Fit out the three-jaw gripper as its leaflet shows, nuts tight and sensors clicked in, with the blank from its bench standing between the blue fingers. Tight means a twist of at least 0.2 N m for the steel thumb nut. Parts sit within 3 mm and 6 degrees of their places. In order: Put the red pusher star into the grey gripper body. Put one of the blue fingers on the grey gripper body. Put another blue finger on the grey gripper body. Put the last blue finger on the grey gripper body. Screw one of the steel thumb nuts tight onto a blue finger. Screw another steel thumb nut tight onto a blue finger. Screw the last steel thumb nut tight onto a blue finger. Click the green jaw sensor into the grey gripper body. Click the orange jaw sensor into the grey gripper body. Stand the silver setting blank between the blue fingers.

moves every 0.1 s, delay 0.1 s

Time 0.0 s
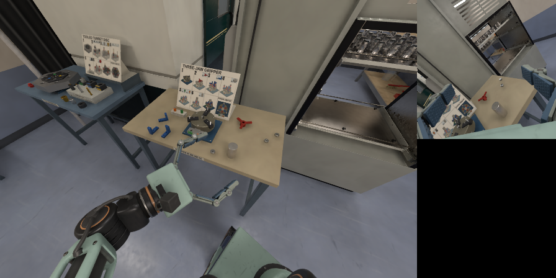C549 R507583307579507561553541426138e481542191 E542549

hold
B500501501
B502505504
B504510508
B505515512
B506520516
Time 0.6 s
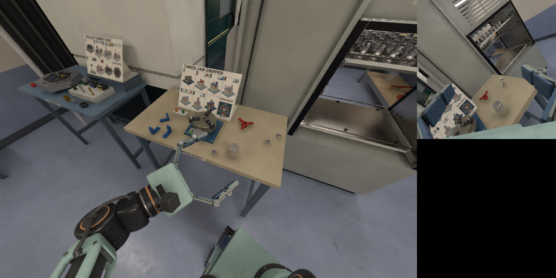C549 R507583307579507561553541426138e481542191 E542549

B508524519
B509527522
B510530524
B511533527
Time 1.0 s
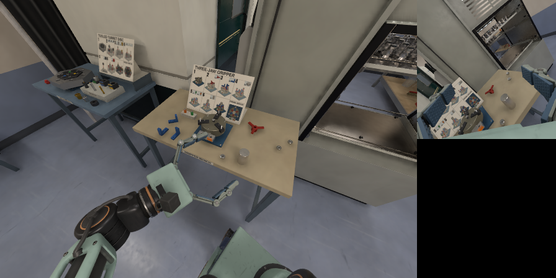C549 R507583307579507561553541426138e481542191 E542549

B512535528
B512536529
B512537530
B512537530
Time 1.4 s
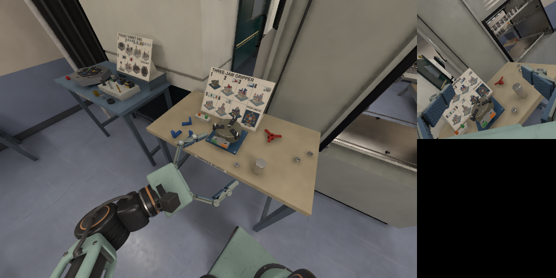C549 R507583307579507561553541426138e481542192 E542549

B511536529
B511534528
B510532526
B510529523
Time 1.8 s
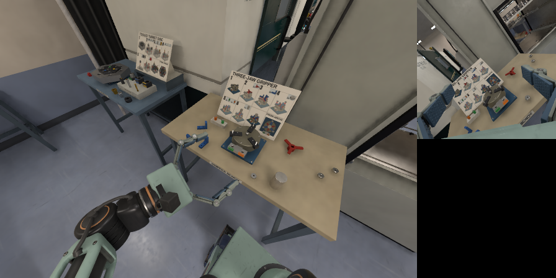C549 R507583307579507561553541426138e481542191 E542549

B509526521
B508522518
B506518515
B504513511
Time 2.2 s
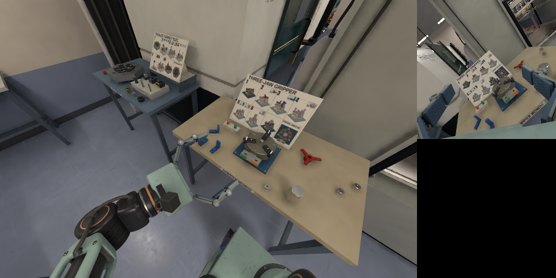C549 R507583307579507561553541426138e481542191 E542549

B503509507
B502504503
hold
hold
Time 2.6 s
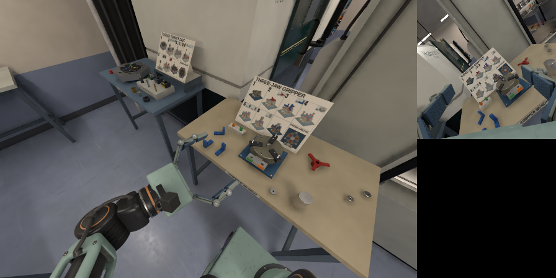C549 R507583307579507561553541426138e481542191 E542549

hold
hold
E494499
E474497
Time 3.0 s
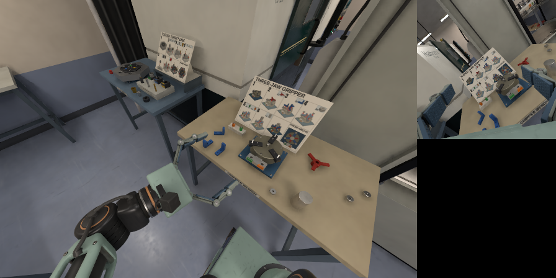C549 R507583307579507561553541426138e481542191 E542549

E444494
E420491
E414490
E431492
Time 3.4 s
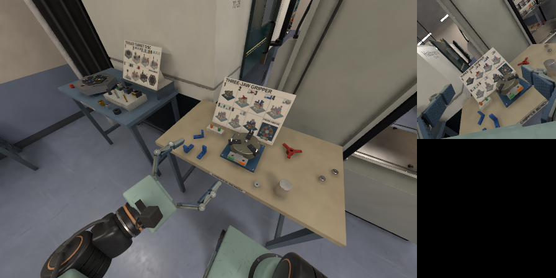C548 R493584307566507575566541437138e490543188 E531548

hold
hold
hold
hold
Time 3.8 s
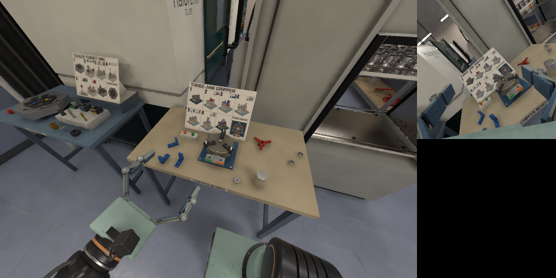C547 R476584304547507588579541455138e502543187 E517547

hold
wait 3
R497497500501500504500
R492492499502500510500
R486487498504501516500
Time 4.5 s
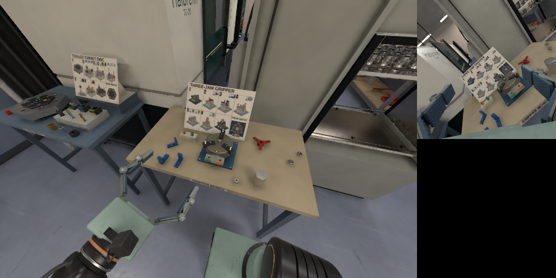C547 R475583303546508588577545455138e502543187 E517547

R481480498506501523500e503493504
R477471498508502530500e505489506
R475463497509503536500e506489505
R473453496510503542500e507489505
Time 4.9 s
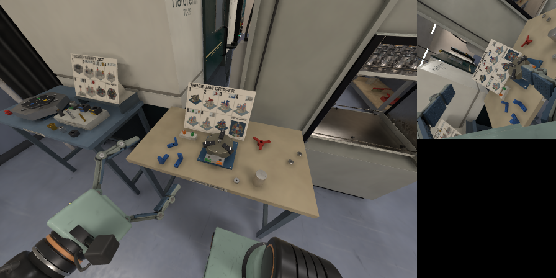C547 R466572302543518588552575459138e503540188 E517547

R474443496511504547500e509488506
R477433495512506551500e510488507
R482424494512508554500e510487508
R489414493513508557500e511486508
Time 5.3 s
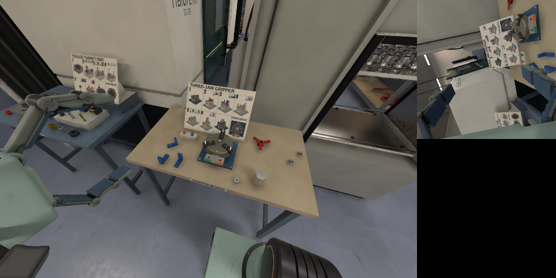C547 R456546300531533589482594472138e507534191 E517547

R499407491513509559500e513485509
R509405489512510559500e513486509
R519403487511510558500e513487509
R528404484511510558500e514487509
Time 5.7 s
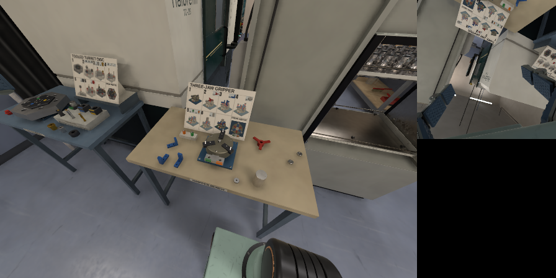C547 R457505295512538592411544493138e513527196 E517547

R536409481510509556500e514488509
R539430475508506543500e518492503
R538461467503501523500e525498494
R535485464500498508500e530502488
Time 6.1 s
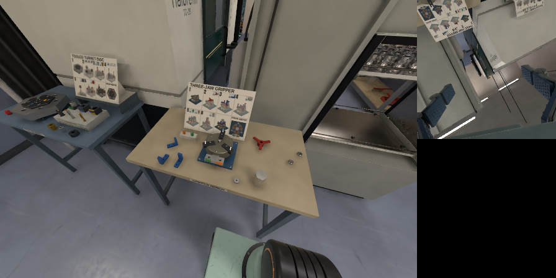C547 R473471286496531595404473505138e520522200 E517547

R533495467499497503500e531503489
R531498474498497503500e528502492
R528499479497497502500e525501495
R525500483497497501500e521500497
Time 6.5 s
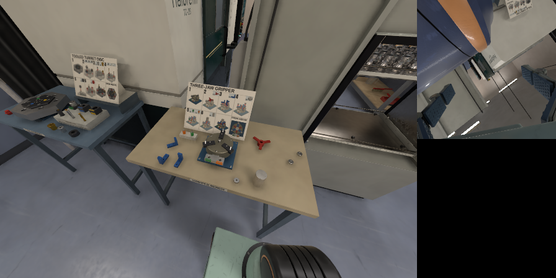C547 R487467273488533594406465500138e533522196 E517547

R521500487497498501500e517501499
R516500491498499501500e512500500
R510501495498499501500
R505501497
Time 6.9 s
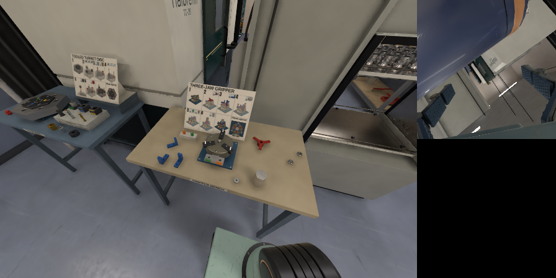C547 R495467268484535592407464498138e542523195 E517547

hold
hold
hold
hold
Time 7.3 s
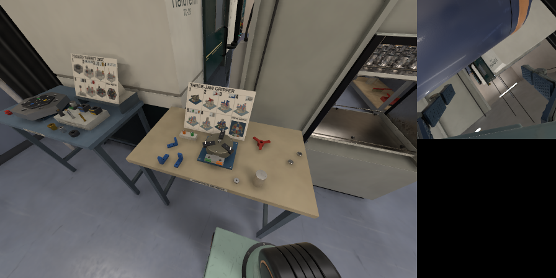C547 R496468267483536592407463498138e543523195 E517547

hold
R500499502501500501500
R500496507502501503500
R500493512503502505500
R501490518504502508500
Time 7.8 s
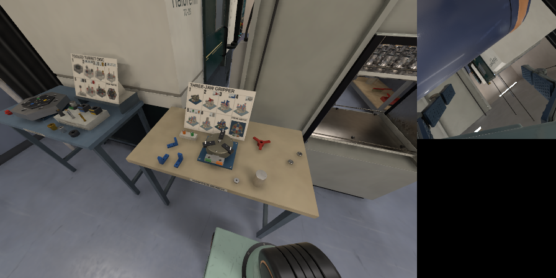C547 R496467268483534592408461498138e543523195 E517547

R503487523506503511500
R505484528507503513500
R507481531508503515500
R511479535510504518500
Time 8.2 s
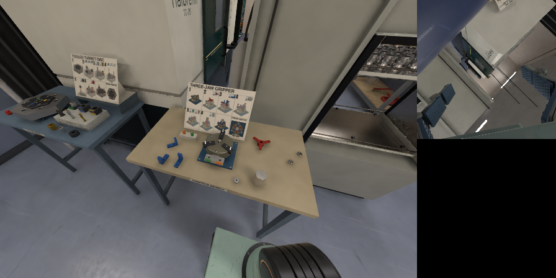C547 R497461278483525595415448498138e543524194 E517547

R516478536512504520500
R521477536513503522500
R527476535513503523500
R534477533514503524500e500507493
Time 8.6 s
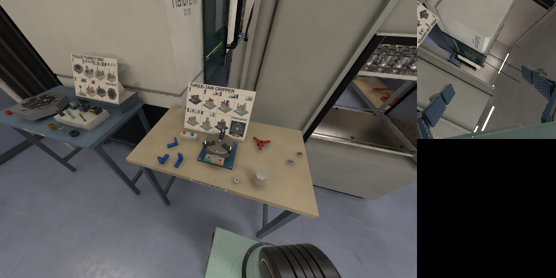C547 R503453292483508598431428494138e542526192 E517547

R539483537514503524500e501505494
R547503558509505525500e500497503
R549534585500507524500e499487516
R544560598494507522500e499480525
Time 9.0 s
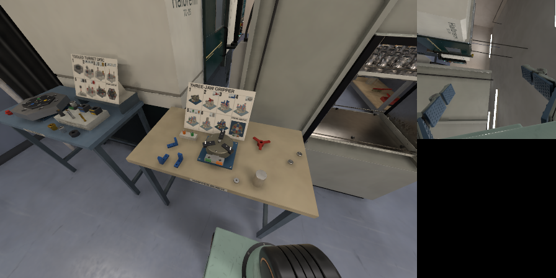C547 R521446313491483598465408481138e542526192 E517547

R536573592492506519500e499479528
R528579578492504517500e498480528
R520581564492501515500e498483527
R513581551492499513500e499485525
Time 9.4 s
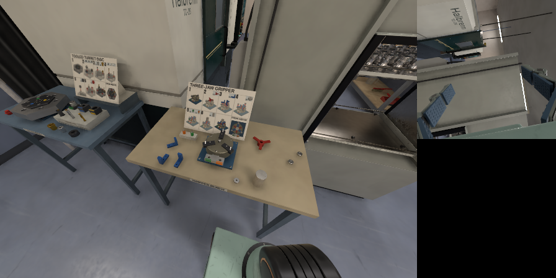C547 R537475353503493600493400493138e542517203 E517547

R508580541491498512500e500487524
R503572530491498511500e500489522
R499562520492497510500e501491518
R496550513493497508500e502493515
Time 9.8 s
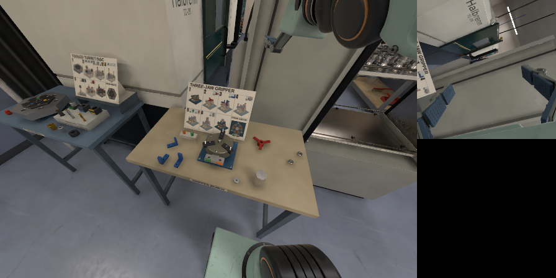C547 R541509371500506600511401505138e542511214 E517547

R495538508494498506500e502496511
R495524504496498503500e502498507
R497512502e502499503
R499503500e502499501
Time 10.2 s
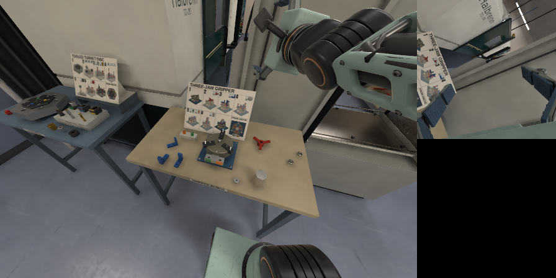C547 R539526376495513599520403514138e541509219 E517547

Re503500500
hold
hold
R500500501500500501500
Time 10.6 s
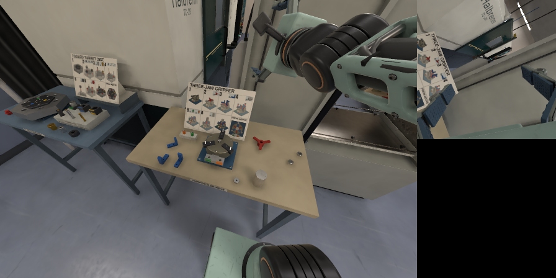C547 R539527376495514599520403514138e542509219 E517547

R500502501
R501504502499501502500
R501507503498502503500
R502510505497502504500
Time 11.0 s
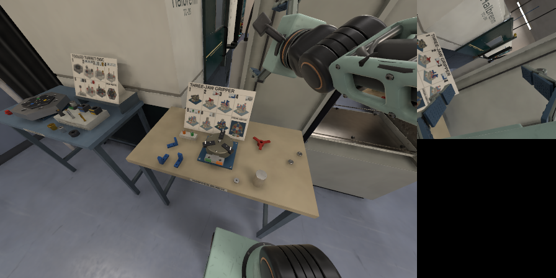C547 R539528376496514599522404515138e542509219 E517547

R503514506496502506500
R504517507496503508500
R504520507495504509500
R504525508494505510500
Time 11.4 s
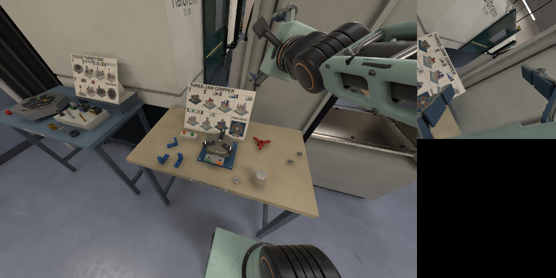C547 R540533379498519598531407519138e540507223 E517547

R505527509494505511500
R506530509494506512500
R505533508493507514500
R506537507492507515500e502495520
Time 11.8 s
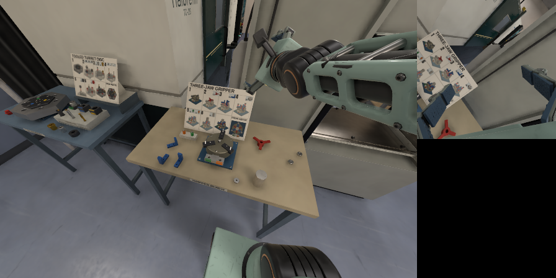C547 R542545382501528596548416524138e538505230 E517547

R506540507491508516500e504495522
R504544507491509517500e500496525
R500547506491509518500
R497552504490510519500
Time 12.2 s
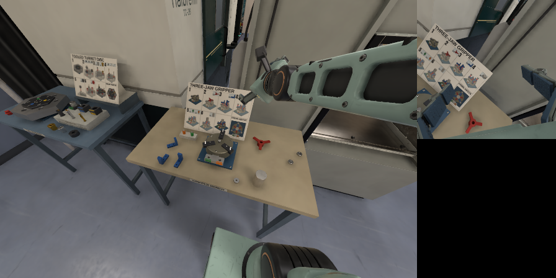C547 R544563386504541591570434526138e538503240 E517547

R494559503489511519500
R490566501489512520500
R491571499489513519500
R496571498490513514500
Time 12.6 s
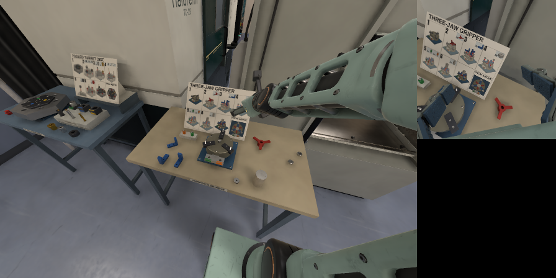C547 R542589387504556583590462521138e538503255 E517547

R502563499492511508500e523509548
R509554500494509503500e532512545
R514545500495508501500e538515540
R511538498496507502500e540518534
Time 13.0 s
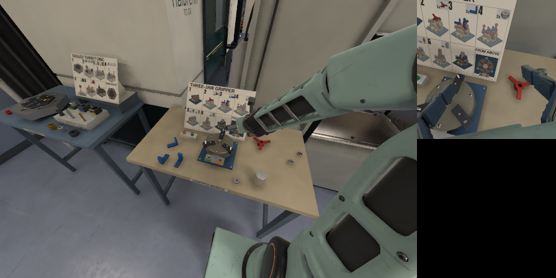C547 R543617387509566574597477508138e548506276 E517547

R511532496496507503500e544520527
R512527494496508503500e547523521
R512519493496509503500e548525514
R512514491497509504500e549526508
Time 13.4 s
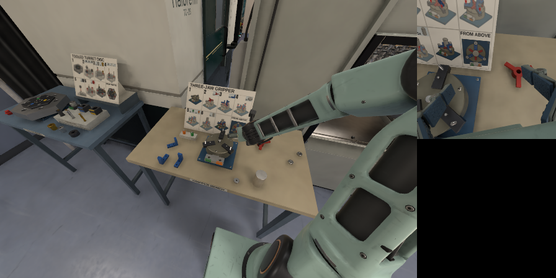C547 R547632386515571568598481498138e567515289 E517547

R513508491497509505500e548527502
R513504491497509505500e546528497
R514499490497508505500e543527492
R515495490498508505500e540527489
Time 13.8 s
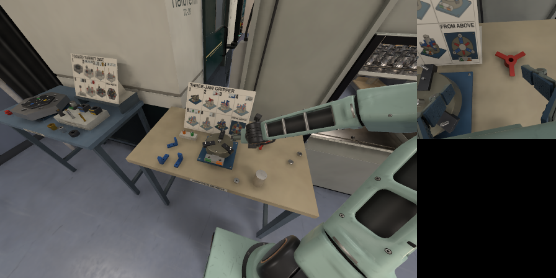C547 R553636382519576562598487485138e588527290 E517547

R516493490498508504500e535526487
R516492490498507504500e532526485
R516490490499507504500e528524484
R516490491499506504500e523521484
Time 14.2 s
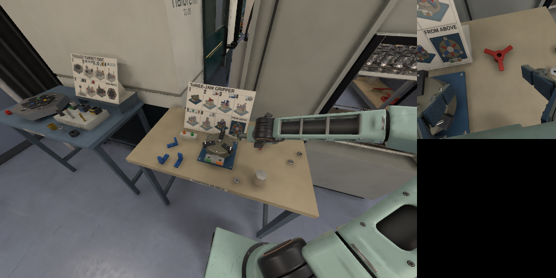C547 R560633377521580557596493474138e604539284 E517547

R514491492499505503500e519518485
R512492492499504503500e515516487
R510493493499504502500e512513489
R509494494499503502500e509510491
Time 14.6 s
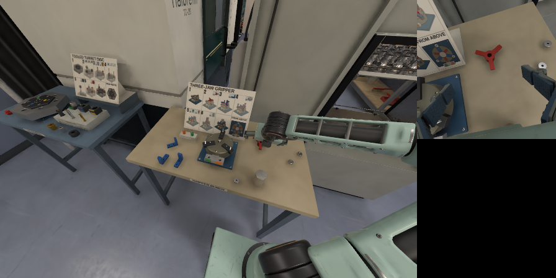C547 R566629373520582554594498467138e613547277 E517547

R506496496500502501500e506507493
R504497498e503504497
hold
R500500500
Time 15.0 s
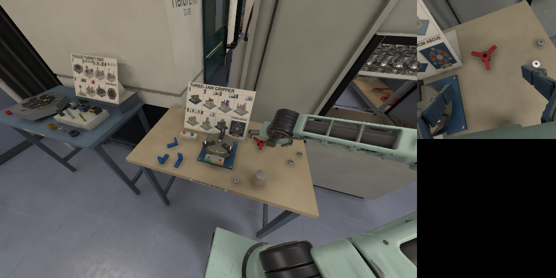C547 R569626371521582553593500464138e616550274 E517547

hold
hold
R501504502500500500460
R502510505500500500460
R503517508500500500460
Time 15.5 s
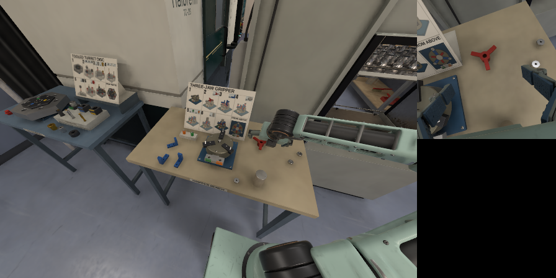C547 R570627371521582553593500464138e617551274 E517547

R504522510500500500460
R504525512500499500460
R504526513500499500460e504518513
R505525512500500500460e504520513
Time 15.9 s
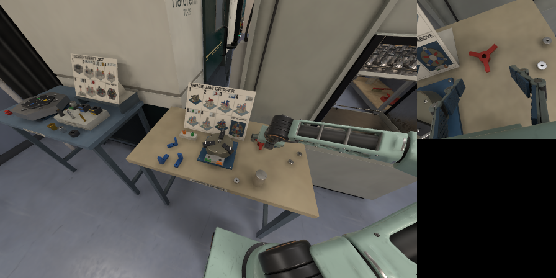C547 R571636376521582553593500464093e617555279 E517547

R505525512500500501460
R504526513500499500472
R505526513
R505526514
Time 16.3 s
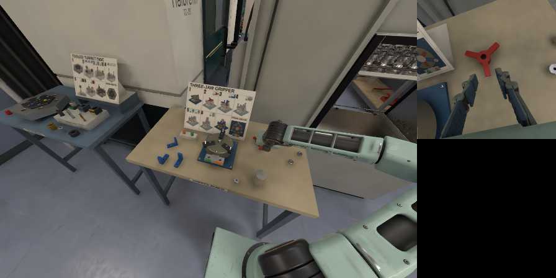C547 R573648381520583552594500465036e618563285 E517547

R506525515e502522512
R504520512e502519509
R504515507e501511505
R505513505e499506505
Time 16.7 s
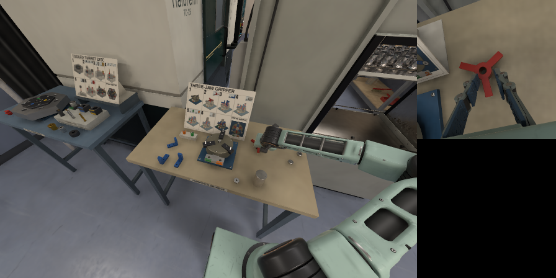C547 R575657387519583553594500465036e619571290 E517547

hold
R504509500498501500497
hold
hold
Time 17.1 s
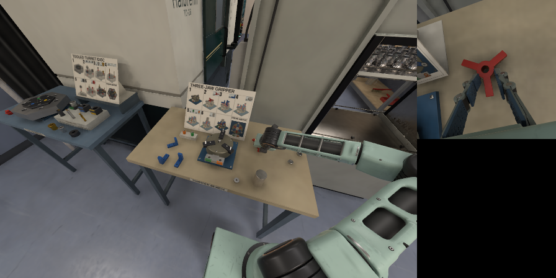C546 R575658389520582554594500465037e619571291 E517547

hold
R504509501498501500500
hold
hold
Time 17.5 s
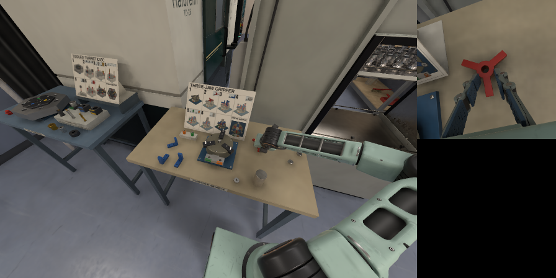C546 R575658389519582554594501466036e619572291 E517547

R503509500
R502506498
R500500495
R496492488
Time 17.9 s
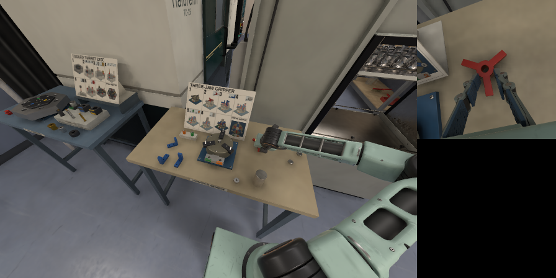C547 R575658388519582554594501465035e619571290 E517547

R491482480499502500500
R489479478499503500500
R494488487e498491497
R498497496e499499500
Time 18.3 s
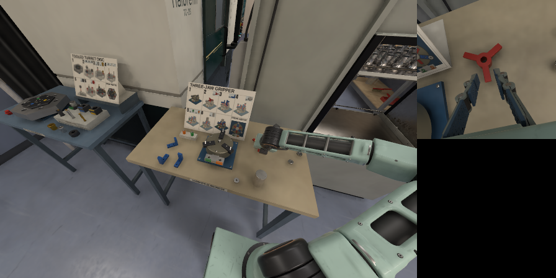C547 R572651380521583552593500463035e618565287 E517547

Re500502501
hold
hold
hold
R500504501
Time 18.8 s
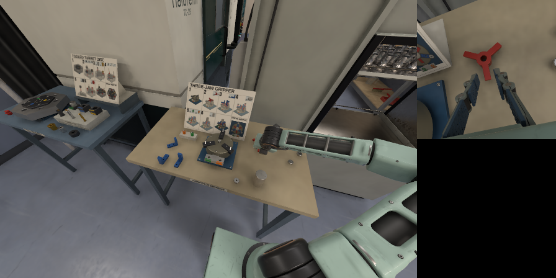C547 R572652380521583552593500462035e618565287 E517547

R501508503500501500500
R503514507
R504518510
R504516509500501500500
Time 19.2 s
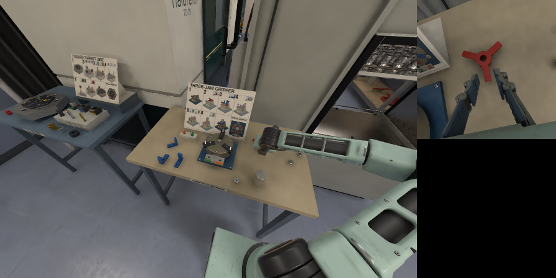C547 R572655381521583551592500462035e618568289 E517547

R502511507
R501505503
hold
hold
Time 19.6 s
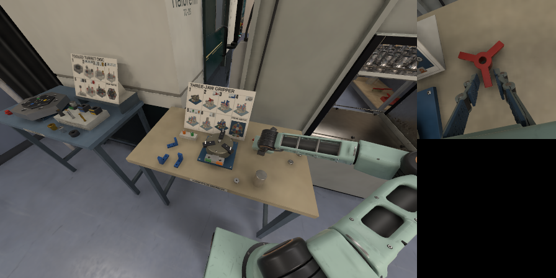C547 R573660384522583551592500461035e618571292 E517547

hold
R500500500500500500465
hold
hold
hold
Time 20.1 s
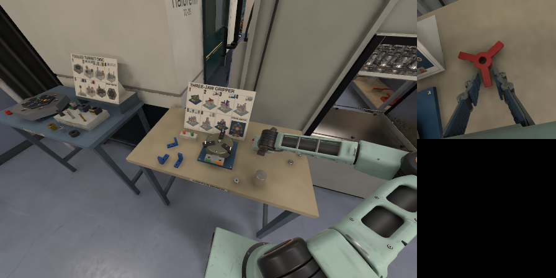C547 R573660384522583551592500461026e618571292 E517547

hold
hold
R500499500
R500494500
